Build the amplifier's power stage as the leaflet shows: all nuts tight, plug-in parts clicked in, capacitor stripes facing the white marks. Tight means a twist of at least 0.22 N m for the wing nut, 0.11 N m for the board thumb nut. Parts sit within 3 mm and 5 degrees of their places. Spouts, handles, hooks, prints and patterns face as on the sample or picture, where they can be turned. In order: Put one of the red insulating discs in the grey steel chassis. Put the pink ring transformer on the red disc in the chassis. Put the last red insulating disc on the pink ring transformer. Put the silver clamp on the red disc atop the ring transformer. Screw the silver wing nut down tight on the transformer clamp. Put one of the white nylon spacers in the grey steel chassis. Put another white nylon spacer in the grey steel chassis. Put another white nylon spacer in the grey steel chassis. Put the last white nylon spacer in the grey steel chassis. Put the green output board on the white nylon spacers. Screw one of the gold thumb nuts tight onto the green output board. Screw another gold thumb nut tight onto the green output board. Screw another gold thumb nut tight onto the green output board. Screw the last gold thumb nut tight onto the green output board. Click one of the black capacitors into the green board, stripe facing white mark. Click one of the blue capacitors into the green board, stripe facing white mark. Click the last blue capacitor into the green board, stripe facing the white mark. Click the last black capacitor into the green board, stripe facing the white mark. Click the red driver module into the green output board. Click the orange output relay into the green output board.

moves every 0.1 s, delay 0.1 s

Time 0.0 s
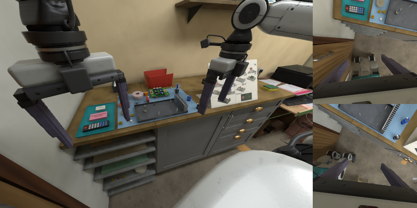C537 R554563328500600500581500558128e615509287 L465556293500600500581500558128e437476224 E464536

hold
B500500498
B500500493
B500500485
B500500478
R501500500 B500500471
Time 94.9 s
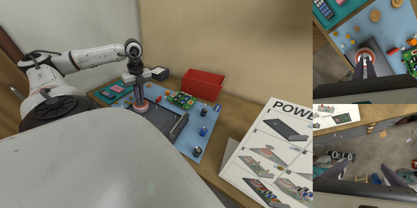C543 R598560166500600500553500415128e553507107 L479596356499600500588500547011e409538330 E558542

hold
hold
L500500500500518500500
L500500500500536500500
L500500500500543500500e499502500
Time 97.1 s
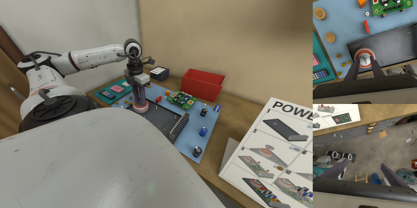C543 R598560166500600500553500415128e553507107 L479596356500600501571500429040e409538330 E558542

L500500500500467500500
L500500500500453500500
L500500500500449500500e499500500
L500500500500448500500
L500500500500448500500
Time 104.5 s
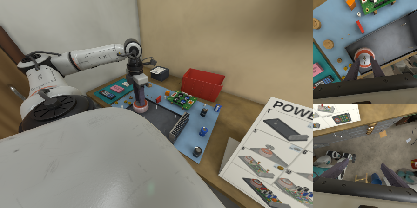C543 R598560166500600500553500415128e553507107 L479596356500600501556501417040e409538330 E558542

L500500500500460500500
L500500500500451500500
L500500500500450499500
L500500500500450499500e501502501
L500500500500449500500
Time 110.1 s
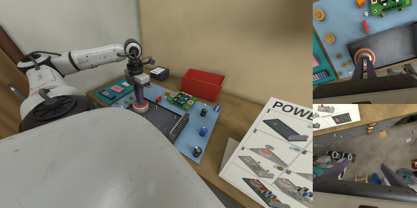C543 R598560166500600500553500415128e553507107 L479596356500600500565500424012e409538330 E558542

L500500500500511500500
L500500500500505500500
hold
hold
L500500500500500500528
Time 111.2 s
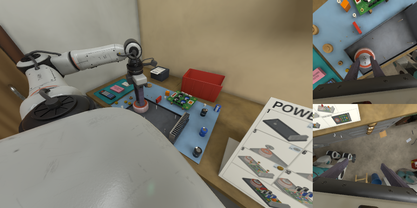C543 R598560166500600500553500415128e553507107 L479596356500600500547500412040e409538330 E558542

L500500500500479500500
L500500500500462500500e499502500
L500500500500454500500
L500500500500452500500
L500500500500451500500
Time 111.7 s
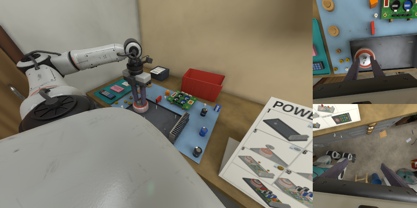C543 R598560166500600500553500415128e553507107 L479596356500600500588500452040e409538330 E558542

L500500500500452500500e500501501
L500500500500452500500
L500500500500452500500
L500500500500452500500
L500500500500452500500e500502501
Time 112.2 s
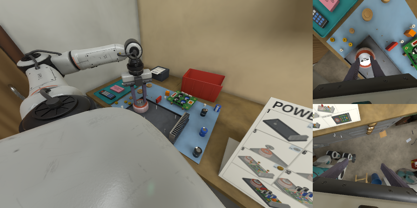C543 R598560166500600500553500415128e553507107 L479596356499600500591500541040e409538330 E558542

L500500500500452500500
L500500500500452500500
L500500499500452500500
L500500499500452500500
L500500500500452500500e499502500
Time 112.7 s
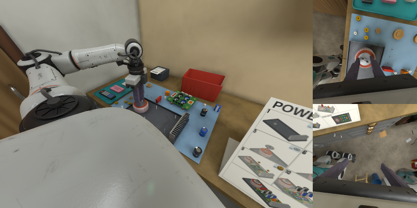C543 R598560166500600500553500415128e553507107 L479596356499600500523500597040e409537331 E558542

L500500500500455499500
L500500500500472500500
L500500500500490500500
hold
L500500500500500500460
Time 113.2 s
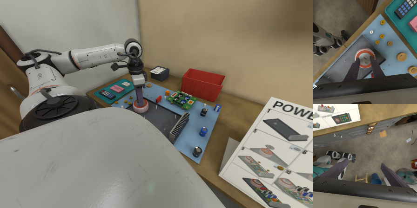C543 R598560166500600500553500415128e553507107 L479596356500600499470500596040e409537330 E558542

hold
hold
hold
hold
hold
L500500500500504500500
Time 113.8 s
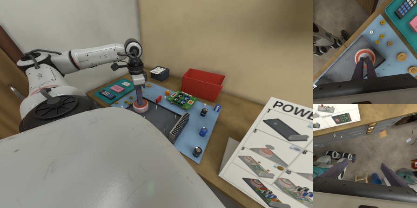C543 R598560166500600500553500415128e553507107 L479596356500600499471500596012e409537330 E558542

L500500500500519500500
L500500500500534500500
L500500500500542500500
L500500500500543500500e500503501
L500500500500543500500
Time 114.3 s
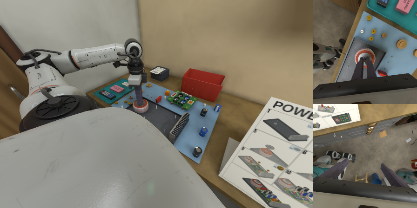C543 R598560166500600500553500415128e553507107 L479596356499600500514500599011e409537330 E558542

L500500500500542500500
L500500500500536500500
L500500500500529500500
L500500500500519500500
L500500500500511500500
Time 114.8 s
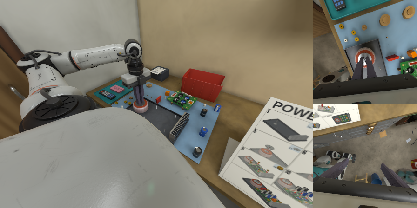C543 R598560166500600500553500415128e553507107 L479596356500600500572500569011e409537330 E558542

L500500500500506500500
hold
hold
L500500500500518500500
L500500500500535500500e499503500
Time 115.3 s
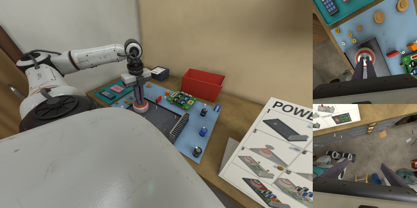C543 R598560166500600500553500415128e553507107 L479596356500600500582500558011e409537330 E558542

L500500500500542500500
L500499500500541500500
L500499500500536500500
L500499500500529500500
L500499500500520500500
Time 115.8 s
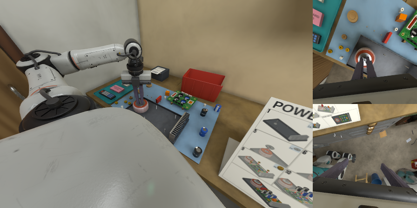C543 R598560166500600500553500415128e553507107 L479596356500600500600500493011e409538330 E558542

L500499500500513500500
hold
L500499500500503500500
hold
hold
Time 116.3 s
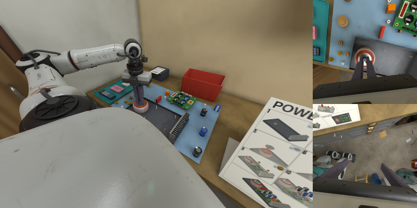C543 R598560166500600500553500415128e553507107 L479596356500600500596500474011e408537330 E558542

hold
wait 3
L500499500500513500500e500504501
L500499500500524500500
L500499500500527500500
L500499500500524500500
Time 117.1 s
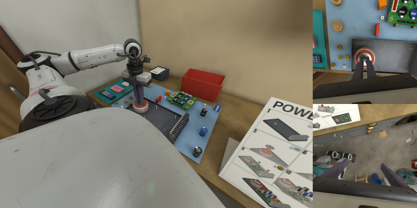C543 R598560166500600500553500415128e553507107 L479596356500600500589500454011e409538330 E558542

L500499500500518500500
L500499500500512500500
hold
hold
L500499500500502500521
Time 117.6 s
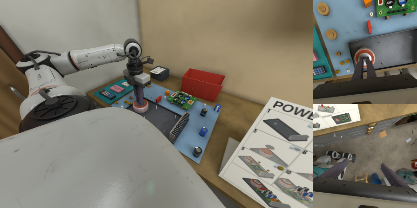C543 R598560166500600500553500415128e553507107 L479596356500600500577500436011e408538330 E558542

hold
hold
hold
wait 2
L500500499
hold
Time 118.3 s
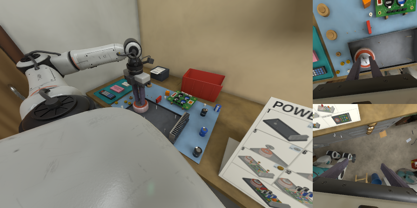C543 R598560166500600500553500415128e553507107 L479596356500600500576500435032e408538330 E558542

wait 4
L500501500
hold
hold
hold
L500486500
L497473500500500500494
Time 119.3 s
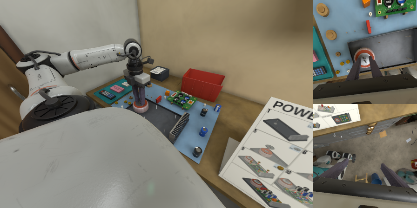C543 R598560166500600500553500415128e553507107 L479596356500600500576500435032e408538330 E558542

L486476501500497500500
L473487503500492500491e485504485
L461503504500489500500e476505474
L455516504500488501500e473503466
L455524503500488501500e475500464
